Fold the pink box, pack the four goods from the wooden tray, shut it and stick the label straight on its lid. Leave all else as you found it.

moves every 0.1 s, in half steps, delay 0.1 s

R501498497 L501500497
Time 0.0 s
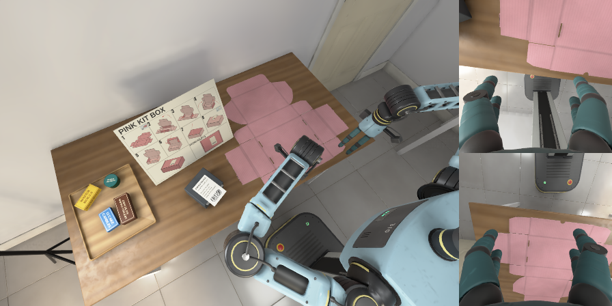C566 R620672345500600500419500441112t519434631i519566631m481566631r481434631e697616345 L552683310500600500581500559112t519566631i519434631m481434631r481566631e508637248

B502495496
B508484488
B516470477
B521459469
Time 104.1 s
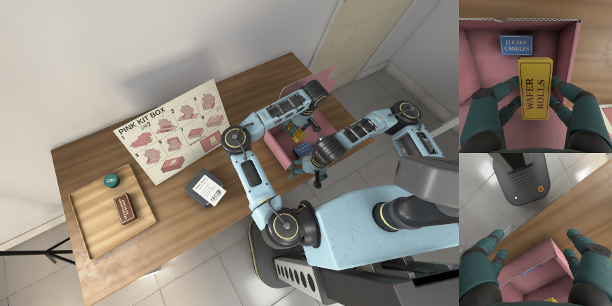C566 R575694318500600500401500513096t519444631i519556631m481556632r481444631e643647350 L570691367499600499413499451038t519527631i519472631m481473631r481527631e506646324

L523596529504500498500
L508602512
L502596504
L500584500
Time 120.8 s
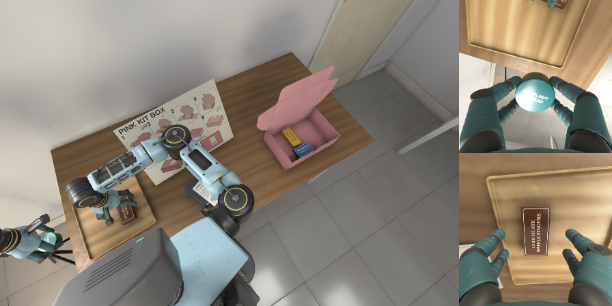C566 R394705287500600500413500451092t519446631i519554631m481554631r481447631e459652328 L355685255500600500573500432041t519528630i519471631m481472631r481527631e356648181

R502530504
R500540504t500506500i500494500m500495500r500506500
R502542504t500506500i500494500m500495500r500506500
R501542502i500495500m500495500r500505500
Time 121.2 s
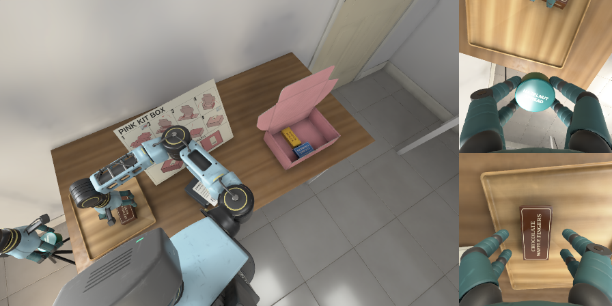C566 R394710288500600500413500451080t519452631i519548631m481549631r481452631e459653328 L355685255500600500573500432041t519528630i519471631m481472631r481527631e356648181

R502540499t500502500i500497500m500498500r500502500
R502536499t500506500i500492500m500492500r500508500
R504530500t500501500i500499500m500497500r500501500
R504518500m500498500
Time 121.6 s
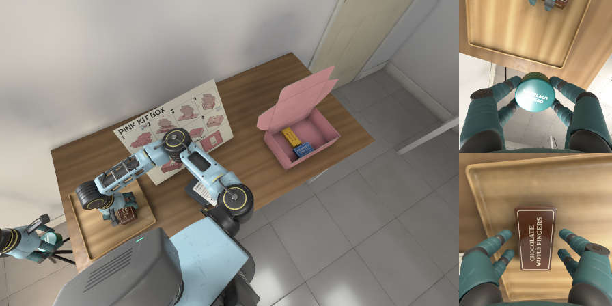C566 R394717288500600500413500451069t519458631i519542631m481544631r481457631e459656328 L355685255500600500573500432041t519528630i519471631m481472631r481527631e356648181

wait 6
R502498499
hold
hold
Rt500506500i500494500m500495500r500506500
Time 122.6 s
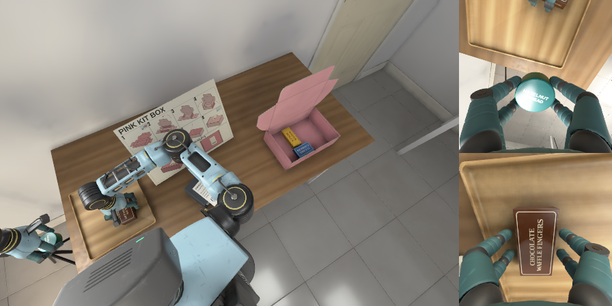C566 R394718288500600500413500451071t519457631i519544631m481543631r481457631e459657328 L355685255500600500573500432041t519528630i519471631m481472631r481527631e356648181

hold
Rm500495500
Rt500505500i500495500m500495500r500505500
Rt500505500i500495500m500495500r500505500
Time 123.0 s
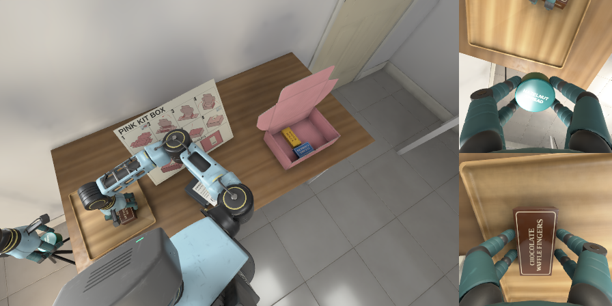C566 R394718288500600500413500451060t519462631i519538631m481539631r481462631e459657328 L355685255500600500573500432041t519528630i519471631m481472631r481527631e356648181

Rt500505500i500495500m500495500r500505500
Rt500505500i500495500m500495500r500505500
Rt500500501i500500501m500499500r500501500
Rt500503500i500495500m500495500r500505500
Rt500506499i500489499m500489499r500510499
Rt500510498i500485497m500485498r500514498
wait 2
Ri500487498
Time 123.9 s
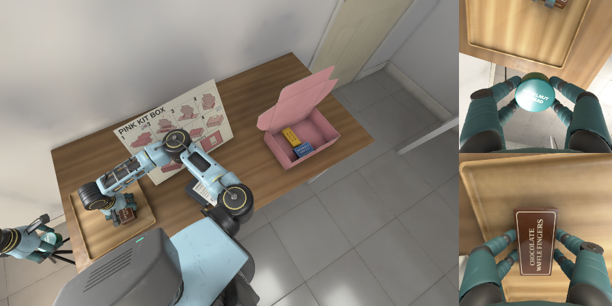C566 R394718288500600500413500451050t519467631i519534631m481533631r481467631e459657328 L355685255500600500573500432041t519528630i519471631m481472631r481527631e356648181

R502494499
R502486499t500508499
R503472501
R504456500 Lt500492499i501514497m501514497r501487497
R504444500
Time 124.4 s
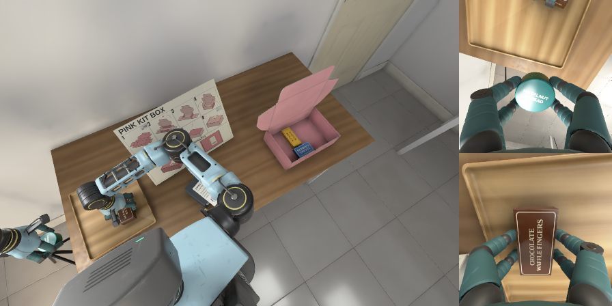C566 R394717288500600500413500451050t519467631i519534631m481533631r481467631e459657328 L355685255500600500573500432041t519528630i519471631m481472631r481527631e356648181

R504438498
R502448499
R502466499
R503484501
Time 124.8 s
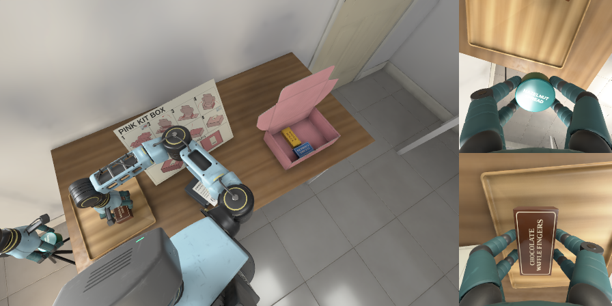C566 R394707288500600500413500451050t519467631i519534631m481533631r481467631e459653328 L355685255500600500573500432041t519528631i519471631m481472631r481527631e356648181

hold
hold
hold
R505476497e497486499
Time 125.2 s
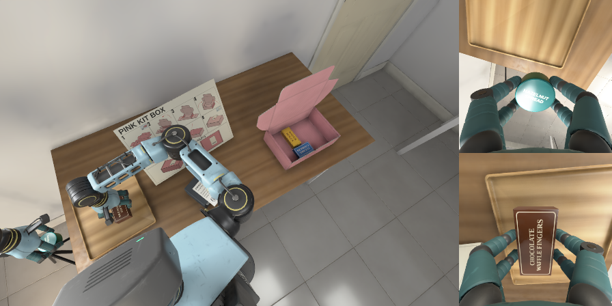C566 R394706288500600500413500451050t519467631i519534631m481533631r481467631e459652328 L355685255500600500573500432040t519528631i519471631m481472631r481527631e356648181

R505456493500506500500e495474498
R509446487500528500500 Li501513497m501513497r501487497
R513450480500554500500
R515454475500574500500 Li501513497m501513497r501487497
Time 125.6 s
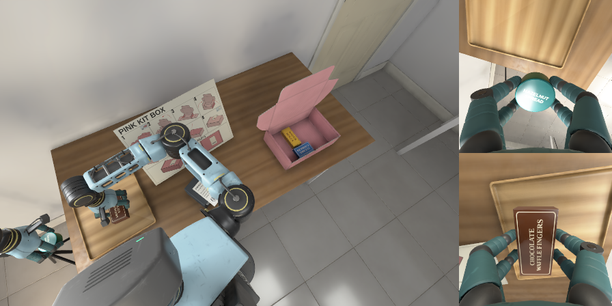C566 R395700286500600500409500459050t519467631i519534631m481533631r481467631e459649328 L355685255500600500573500432040t519528631i519471631m481472631r481527631e356648181

R516458470500586500500 Li501513497m501513497r501487497
R519460466500590500500 Li501513497m501513497r501487497
R520460464500592500500e490482494 Li501513497m501513497r501487497
R521462465500592500500e491480491 Li501513497m501513497r501487497
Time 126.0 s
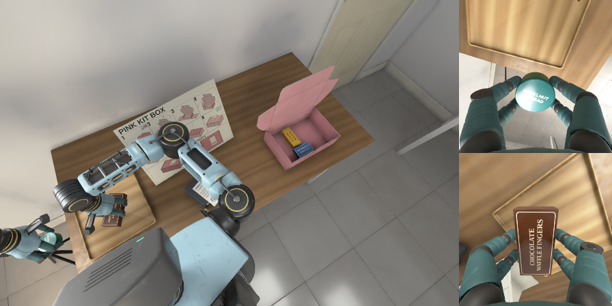C566 R397693281500600500400500505050t519467631i519534631m481533631r481467631e458647328 L355685255500600500573500432040t519528631i519471631m481472631r481527631e356648181

R519462466500592500500e491480491 Li501513497m501513497r501487497
R517464467500586500500e490482489 Li501513497m501513497r501487497
R516466470500578500500 Li501513497m501513497r501487496e499494503
R515478480500554500500 Li501513497m501513497r501487496
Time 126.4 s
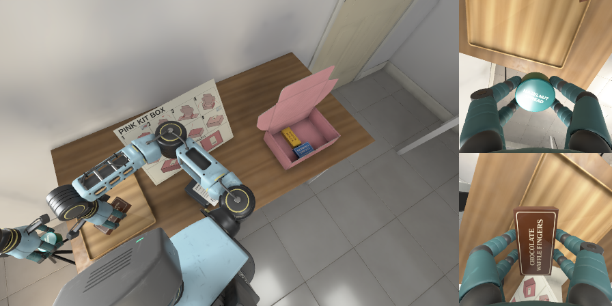C566 R399687276500600500415500553050t519467631i519534631m481533631r481467631e456643326 L355685255500600500573500432040t519528631i519471631m481472631r481527631e356648181

Li501513497m501513497r501487497
Li501513497m501513497r501487497
Li501513497m501513497r501487497
R502498499 Li501513497m501513497r501487497
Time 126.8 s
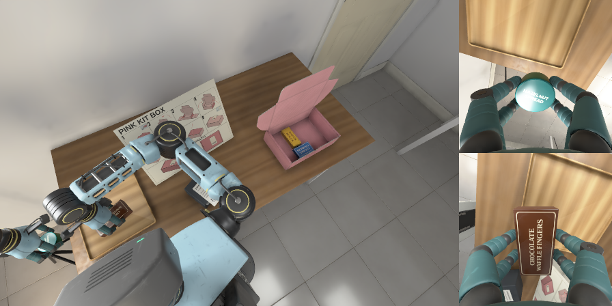C566 R401685274500600500426500567050t519467631i519534631m481533631r481467631e456642326 L355685255500600500573500432040t519528631i519471631m481472631r481527631e356647181

Li502513497m502513497r501487497
Li502513497m502513497r502487497 B499498499
Li502513497m502513497r502487497 B498494498
Li502513497m502513497r502487497 B495489497
Li502513497m502513497r502487497 B492483495
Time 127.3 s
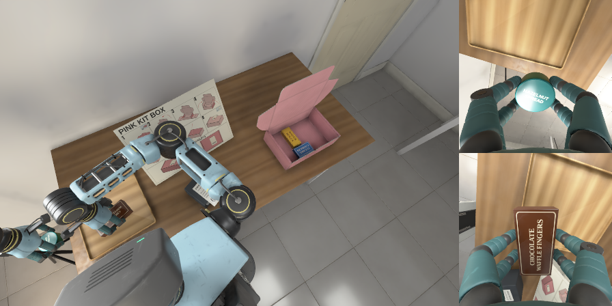C566 R401685274500600501426500567050t519467631i519534631m481533631r481467631e457642326 L356685256500600500573500431040t519528631i519471631m481472631r481527631e357647181

Li502513497m502513497r502487497 B490476493
Li502513497m502513497r502487497 B488470491
Li502513497m502513497r502487497 B485465490
Li502513497m502513497r502487497 B482460488
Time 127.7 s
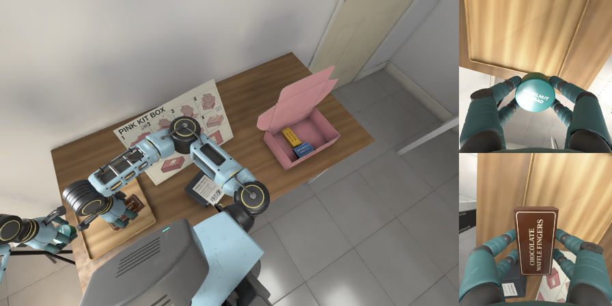C566 R412685280500600500428500569050t519467631i519534631m481533631r481467631e469642331 L367685263500600500571500430040t519528631i519471631m481472631r481527631e366647188

Li502513497m502513497r502487497 B480456487
Li502513497m502513497r502487497 B479452485
R504498500 Li502513497m502513497r502487497 B477447484
Li502513497m502513497r502487497 B475444483
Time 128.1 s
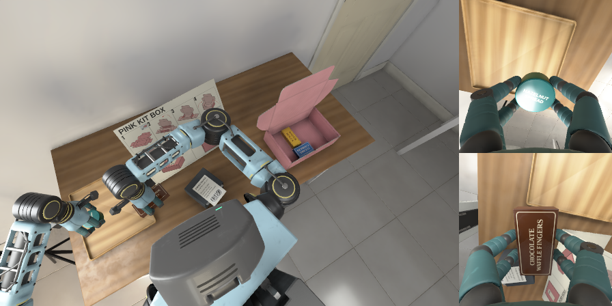C566 R434685291500600500430500572050t519467631i519534631m481533631r481467631e493642339 L388685275500600500568500427040t519528631i519471631m481472631r481527631e384647201

Li502513497m502513497r502487497 B474441483
Li502513497m502513497r502487497 B473439482
Li502513497m502513497r502487497 B472437481
Li502513497m502513497r502487497 B471435480
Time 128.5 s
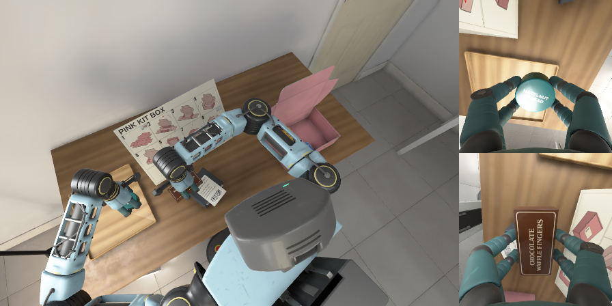C566 R464685304500600500434500575050t519467631i519534631m481533631r481467631e525642349 L417685290500600500565500424040t519528631i519471631m481472631r481527631e409647216

Li502513497m502513497r502487497 B471434480
Li502513497m502513497r502487497 B471434480
Li502513497m502513497r502487497 B471435480
Li502513497m502513497r502487497 B471436481
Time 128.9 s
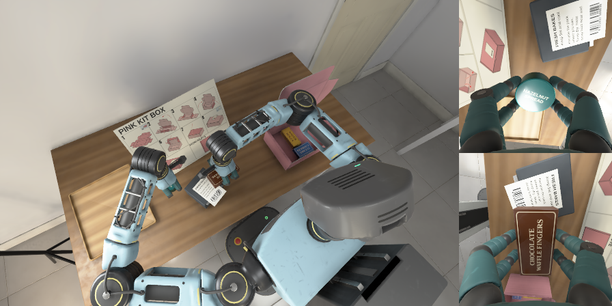C566 R499685316500600500439500579050t519467631i519534631m481533631r481467631e562642357 L451685306500600500560500420040t519528631i519471631m481472631r481527631e438647232

Li502513497m502513497r502487497 B472437482
Li502513497m502513497r502487497 B473439482
Li502513497m502513497r502487497 B474441482
Li502513497m502513497r502487497 B476444483
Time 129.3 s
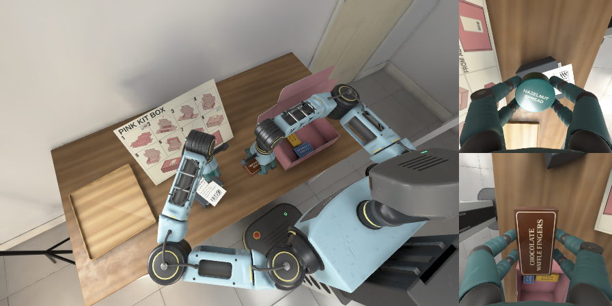C566 R532685326500600500444500583050t519467631i519534631m481533631r481467631e597642363 L484685318500600500555500417040t519528631i519471631m481472631r481527631e467647246

Li502513497m502513497r502487497 B477448484
Li502513497m502513497r502487497 B479452486
Li502513497m502513497r502487497 B481456487
Li502513497m502513497r502487497 B483461488
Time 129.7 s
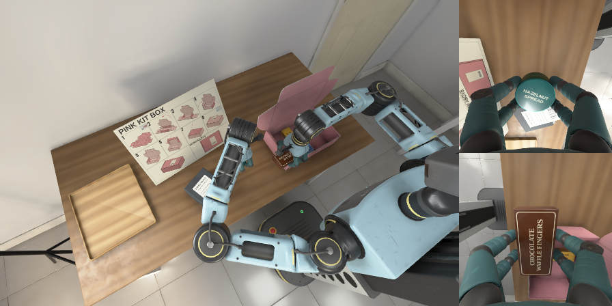C566 R561685333500600500448500585050t519467631i519534631m481533631r481467631e628642367 L512685328500600500551500414040t519528631i519471631m481472631r481527631e492647256

Li502513497m502513497r502487497 B485467490
Li502513497m502513497r502487497 B488472492
Li502513497m502513497r502487497 B490477493
Li502513497m502513497r502487497 B493483495
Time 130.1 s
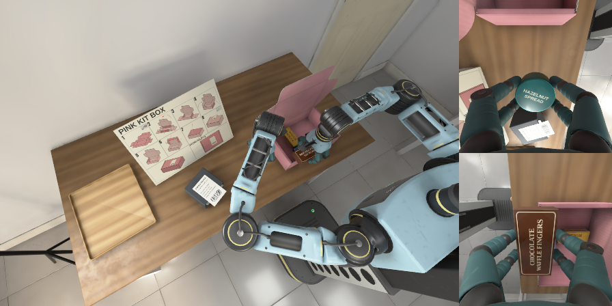C566 R580685337500600500451500587050t519467631i519534631m481533631r481467631e648642369 L531685333500600500548500412040t519528631i519471631m481472631r481527631e508647262

Li502513497m502513497r502487497 B495489497
Li502513497m502513497r502487497
Li502513497m502513497r502487497
Li502513497m502513497r502487497
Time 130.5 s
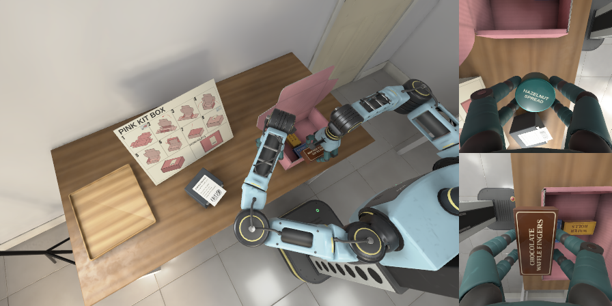C566 R586685338500600500451500587050t519467631i519534631m481533631r481467631e655642369 L537685335500600500547500412040t519528631i519471631m481472631r481527631e514647264

Li502513497m502513497r502487497
Li502513497m502513497r502487497
Li502513497m502513497r502487497
Li502513497m502513497r502487497
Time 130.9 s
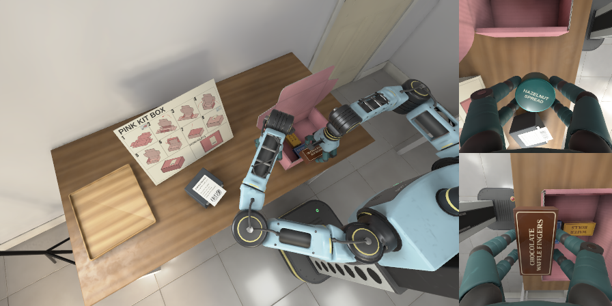C566 R585685338500600500451500587050t519467631i519534631m481533631r481467631e654642369 L536685334500600500547500412040t519528631i519471631m481472631r481527631e514647264

Li502513497m502513497r502487497
Li503513497m503513497r503487497
Li503513497m503513497r503487497
Li503513497m503513497r503487497
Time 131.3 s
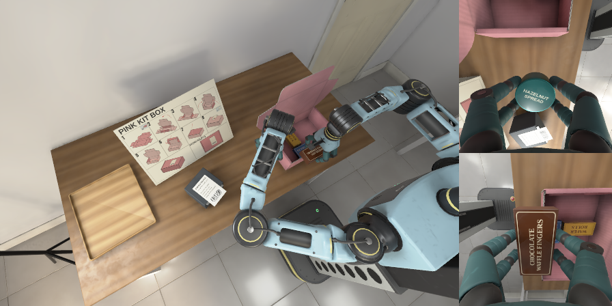C566 R586685338500600500451500587050t519467631i519534631m481533631r481467631e654642369 L537685335500600500547500412040t519528631i519471631m481472631r481527631e514647264

Li503513497m503513497r503487497
Li503513497m503513497r503487497
Lt499492498i503513497m503513497r503487496
R505498506 Li503513497m503513497r503487496
R511496528 Li503513497m503513497r503487497
R519494557 Li503513497m503513497r503487497
R528496591500498500500 Li503513497m503513497r503487497
R536504620 Li503513497m503513497r503487497
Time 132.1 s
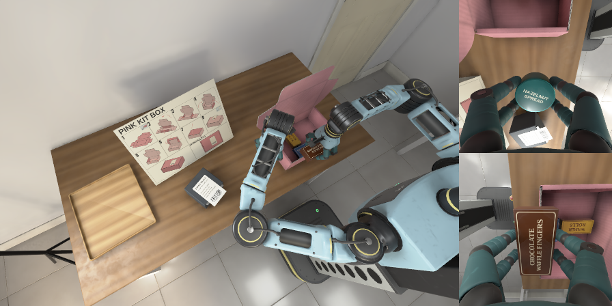C566 R587684342500600500451500587050t519467631i519534631m481533631r481467631e657642370 L537685334500600500547500412041t518528631i519471631m481472631r481527631e514647264

R540522643500498500500 Li503513497m503513497r503487497
R540540647500498500500 Li503513497m503513497r503487497
R536558629 Li503513497m503513497r503487497
R528572600 Li503513497m503513497r503487497
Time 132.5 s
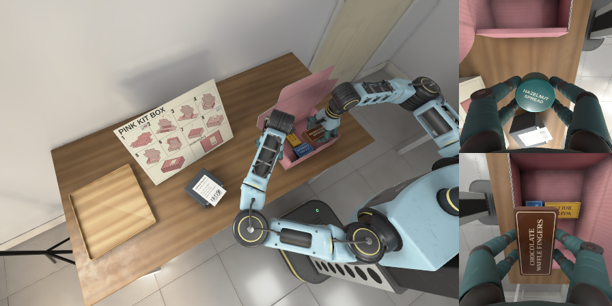C566 R592687363500600499450501587050t519467631i519534631m481533631r481467631e667644374 L537685335500600500547500412041t518528631i519471631m481472631r481527631e514647264

R520582564503498501500e527532505 Li503513497m503513497r503487497
R513592536e514532502 Li503513497m503513497r503487497
R507596514 Li503513497m503513497r503487497
R504592505 Li503513497m503513497r503487497
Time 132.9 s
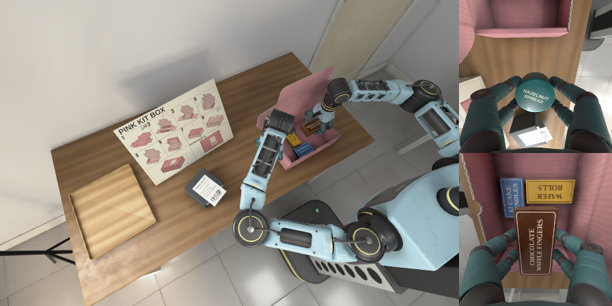C566 R596700376500600500450501586050t519467631i519534631m481533631r481467631e672650375 L537685335500600500547500412041t518528631i519471631m481472631r481527631e514647263

R503580501 Li503513497m503513497r503487497
R502564499 Li503513497m503513497r503487497
R503550496 Li503513497m503513497r503487497
R503536496 Li503513497m503513497r503487497
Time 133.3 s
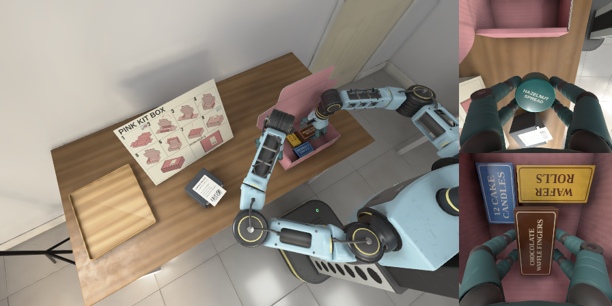C566 R596714377500600500450500586050t519467631i519534631m481533631r481467631e673656375 L537685335500600500547500412041t518528631i519471631m481472631r481527631e514648264

R504522498 Li503513497m503513497r503487497
Li503513497m503513497r503487497
R502502499 Li503513497m503513497r503487497
Li503513497m503513497r503487497
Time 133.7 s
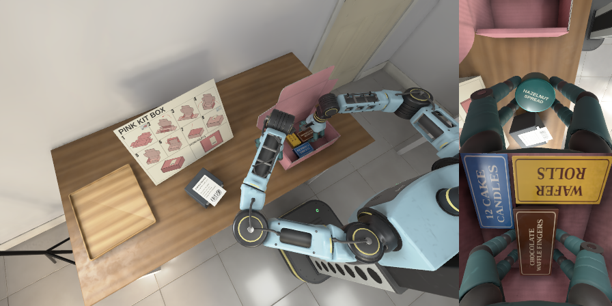C566 R596719377500600500449500586050t519467631i519534631m481533631r481467631e673658374 L537685335500600500547500412041t518528631i519471631m481472631r481527631e514648264

Li503513497m503513497r503487497
Rt500507499i500489498m500489498r500511498 Li503513497m503513497r503487497
Rt500503500i500495500m500495500r500505500 Li503513497m503513497r503487497
Rt500499500i500501500m500501500r500499500 Li503513497m503513497r503487497
Rt500497500i500503500m500503500r500497500 Li503513497m503513497r503487497
Rt500495500i500505500m500505500r500495500 Li503513497m503513497r503487497
Rt500491500i500509500m500509500r500491500 Li503513497m503513497r503487497
Ri500507500m500507500 Li503513497m503513497r503487497
Rt500495500i500504500r500495500 Li503513497m503513497r503487497
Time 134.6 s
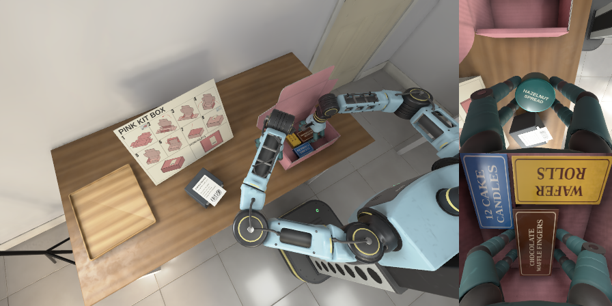C566 R596719377500600500449500586061t519462631i519539631m481538631r481462631e673658374 L537685335500600500547500412041t518528631i519471631m481472631r481527631e514648264

Li503513497m503513497r503487497
R502494499 Li503513497m503513497r503487497
R502488499 L504498500i503513497m503513497r503487497
R502464499 L519498506i503513497m503513497r503487497
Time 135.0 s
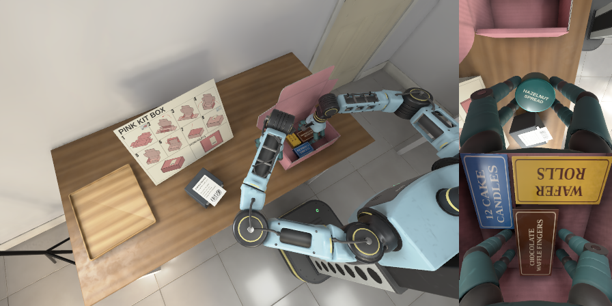C566 R596719377500600500449500586069t519457631i519543631m481543631r481457631e673658374 L537685335500600500547500412041t518528631i519471631m481472631r481527631e514648264

R504436498 L540496518i503513497m503513497r503487497
R506398499 L571498537500498500500i503513497m503513497r503487497
R511366499498500501500e505442506 L597500553i503513497m503513497r503487497
R538350500492500515500e553442512 L612512575500496500500i503513497m503513497r503487497
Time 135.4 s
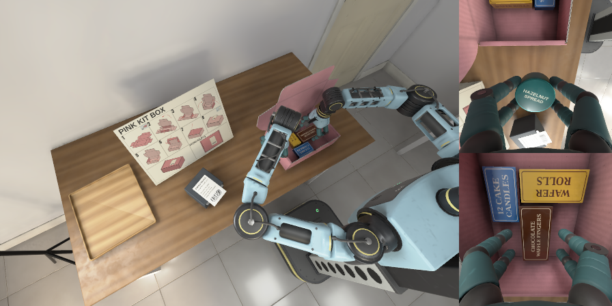C566 R596707377500600500449500586069t519457631i519543631m481543631r481457631e673654375 L544685338500600500548500412041t518528631i519471631m481472631r481527631e515648268

R574348497483500533500 L616526593i503513497m503513497r503487497
R614360501473498549500 L601546593t500492499i503513497m503513497r503487497
R639370508465498561500 L581560581503498501500i503513497m503513497r503487497
R647382529461496570500 L550576553i503514497m503513497r503487497
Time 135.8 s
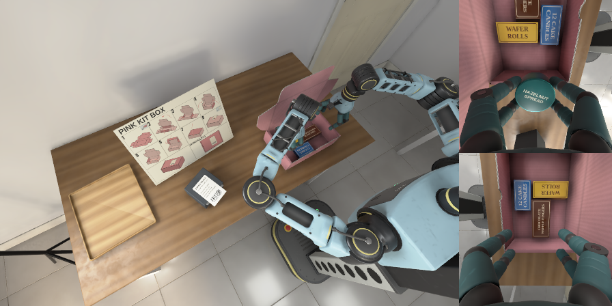C566 R607683377481598490449499586069t519457631i519543631m481543631r481457631e688647377 L561690352500600499549499413041t519528631i519471631m481472631r481527631e522649286

R642390554457498576500 L525588528i503513497m503513497r503487497e519534522
R622402592458498578500 L507594510i503513497m503513497r503487497e509536505
R599414626460498577500 L499596503502500499500i503513497m503513497r503487497e502532495
R562430650459498580500 L497586499i503513497m503513497r503487497e502532495
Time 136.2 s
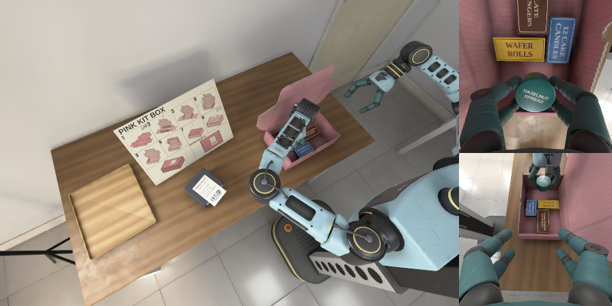C566 R629665386444577469449497586070t519457631i519543631m481543631r481457631e720649368 L566704358499600500550500413041t519528631i519471631m481472631r481527631e526655292

R523444662458498583500 L497572499i503513497m503513497r503487497
R476466643459498580500 L499556498i503513497m503513497r503487497
R439484612464500573500 L498544496i503513497m503513497r503487497
R424500572472502556500 L498528496i503513497m503513497r503487497
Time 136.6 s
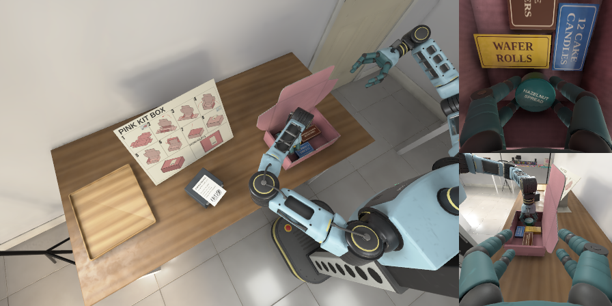C566 R631656411419536453448495585070t519457631i519543631m481543631r481457631e714654370 L566716358500600500550500413041t519528631i519471631m481472631r481527631e527659292

R427506542480502541500 Li503513497m503513497r503487497
R450506520487502524500 L500504496i503513497m503513497r503487497
R472504507 Li503513497m503513497r503487497
Li503513497m503513497r503487497
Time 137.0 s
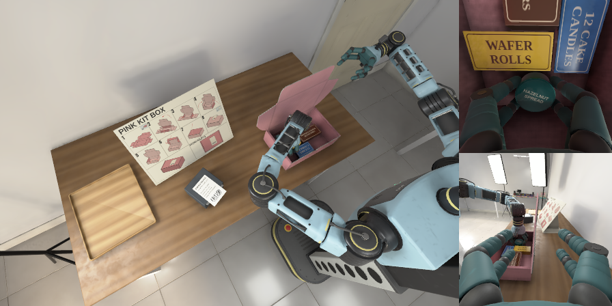C566 R621655418414512451450493586070t519457631i519543631m481543631r481457631e698659375 L565719358500600500550500413041t519528631i519471631m481472631r481527631e527661291

Li503513497m503513497r503487497
Li503513497m503513497r503487497
Li503513497m503513497r503487497
Li503513497m503513497r503487497
Li503513497m503513497r503487497
R497498495 L498498496i503513497m503513497r503487497
L496498497i503513497m503513497r503487497
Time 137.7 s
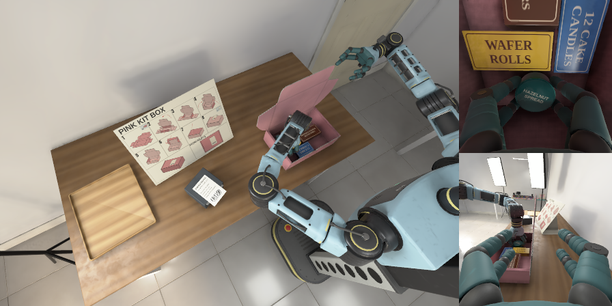C566 R620656419413511451450493587070t519457631i519543631m481543631r481457631e697659375 L565719358500600500550500413041t519528631i519471631m481472631r481527631e527661291

Li503513497m503513497r503487497
Li503513497m503513497r503487497
Li503513497m503513497r503487497
Li503513497m503513497r503487497
Li503513497m503513497r503487497
Rt500510500i500491500m500491500r500509500 Lt500495499i502508498m502508498r502492498
Rt500512500i500488500m500489500r500512500 Lt500499500i500501500m500501500r500499500
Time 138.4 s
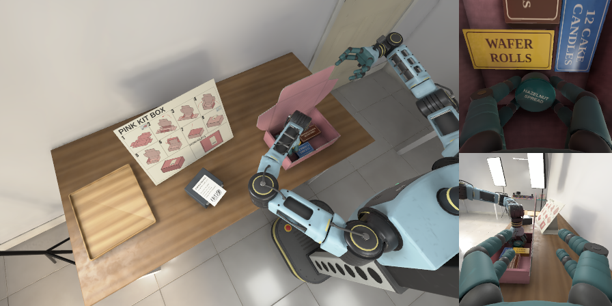C566 R620656418413511451450493587070t519457631i519543631m481543631r481457631e697659375 L565719358500600500550500413041t519528631i519471631m481472631r481527631e527661291

Rt500512500i500488500m500489500 L501496497t500502500i500498500m500498500r500502500
Rt500512500i500488500m500488500r500512500 L501492497t500504500i500496500m500496500r500504500
Rt500510500i500489500m500488500r500512500 L501478497t500508500i500492500m500492500r500508500
Rt500505499i500492498m500491498r500509498 L499454498t500510500i500491500m500491500r500510500
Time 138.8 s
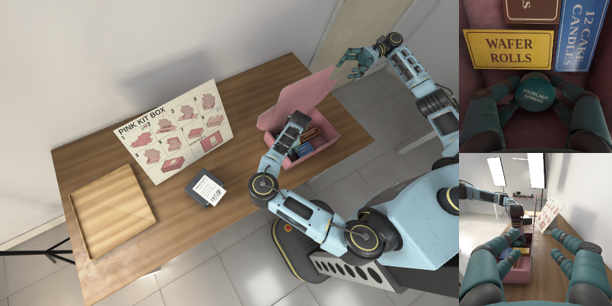C566 R620656418413511451450493587044t519470631i519531631m481532631r481469631e697659375 L565719358500600500550500413045t519530631i519469631m481470631r481529631e527661291

Rt500502500i500497500m500497500r500503500 L499426498t500506500i500494500m500493500r500507500
Rt500506499i500491498m500491498r500509498 L501398497m500497500
Rt500514496i500480494m500480494r500520494 L500382496
Rt500501500i500498500m500497500r500503500 L497386490503500496500e495452503
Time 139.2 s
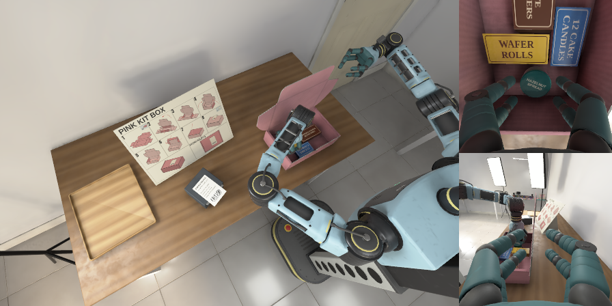C566 R620656418413511451450493587030t519477631i519523631m481523631r481477631e697659375 L565708358500600500550500413061t519539631i519462631m481462631r481538631e526657291

Ri500504501m500504501r500495501 L494402483508500485500
Ri500510503 L485424469521500461500
R497498495t500497501 L475444457533500440500
L461460448542500426500
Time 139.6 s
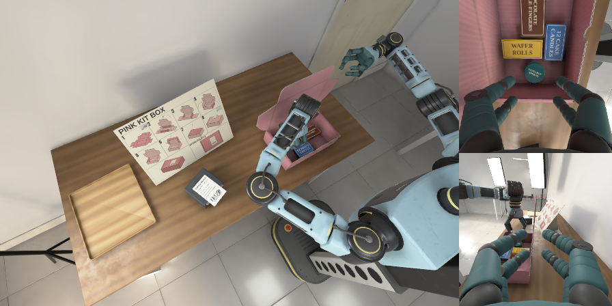C566 R620656419413511451450493587024t519479630i519519630m481519630r481481630e697659375 L565692356508600505550500413061t519539631i519462631m481462631r481538631e523652288

L449474449545500423500
L440492458546500420500
L436506469545500423500
L437518480543498428500
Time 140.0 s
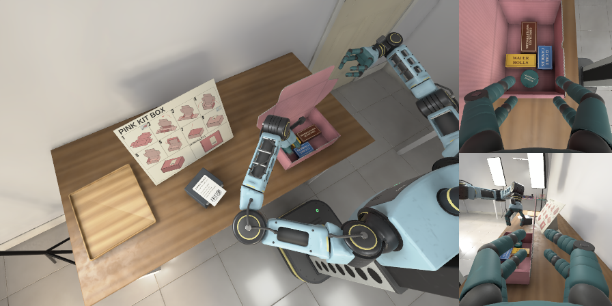C566 R619655418413511451450493587028t519478631i519522631m481522631r481478631e696659375 L559686349548584526549499413061t519539631i519461631m481462631r481538631e515657262

L443520488535498443500
L462516494523496465500
hold
hold
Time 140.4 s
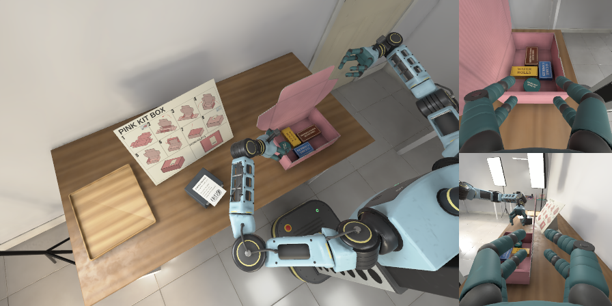C566 R619656418413511451450493587028t519478631i519522631m481522631r481478631e696659375 L550688347572556541549500413061t519539631i519461631m481462631r481538631e515661248

hold
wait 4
L504500498
hold
hold
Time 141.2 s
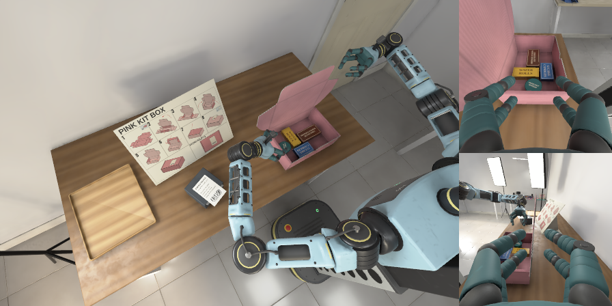C566 R619656418413511451450493587028t519478631i519522631m481522631r481478631e696659375 L549689347573553542550500413061t519539631i519461631m481462631r481538631e515661247

hold
R479498484501500502500 L512512506t500496500i500504500m500504500r500496500e500502509
R455498471e492522497 L523524511t500488500i500512500m500512500r500488500e503506514
R425498452 L528530516502502499500i500512500
